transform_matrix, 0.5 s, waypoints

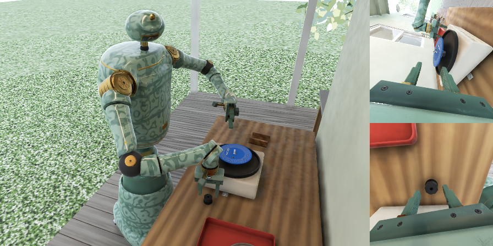R 473 -266 49, 0 1 -100, -98 -20 0, 56. L 468 117 182, 30 -95 -12, -3 11 -99, 48. Base. Camera 682 -1038 837, -33 80 -50, 93 37 0
right matrix: 0.200 -0.980 0.001 0.473 -0.980 -0.200 0.009 -0.266 -0.009 -0.003 -1.000 0.049; gripper: 0.056
left matrix: -0.953 -0.034 0.301 0.468 -0.302 0.113 -0.946 0.117 -0.002 -0.993 -0.118 0.182; gripper: 0.048
base: 0.000 0.000 0.000

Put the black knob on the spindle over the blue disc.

right matrix: 0.200 -0.980 0.007 0.472 -0.980 -0.200 0.012 -0.267 -0.010 -0.010 -1.000 0.023
left matrix: -0.953 -0.033 0.301 0.468 -0.303 0.111 -0.946 0.117 -0.002 -0.993 -0.116 0.182
